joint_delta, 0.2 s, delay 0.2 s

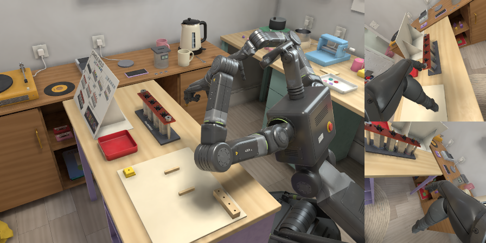R joints 144 34 -79 113 -85 87 -120, 477 -52 187, 0 0 -100, 93 38 0, 96, tips 15 -12 123, 24 105 124, 6 106 125, -10 40 66, -22 39 60. L joints 161 75 -77 118 105 -110 46, 390 328 238, 0 0 -100, -100 0 0, 96, tips 15 12 123, 24 -105 124, 6 -106 125, -10 -40 66, -22 -39 60. Torso joints 69. Base. Camera -217 1178 878, 52 -63 -57, -77 -64 0

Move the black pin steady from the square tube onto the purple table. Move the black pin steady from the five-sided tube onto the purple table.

R499500499500499500500500t500500500i499500500m500500500r500499500l501500500 L499501500500499501499500t500500500i500500500m500500500r500500500l501500501 B517494510
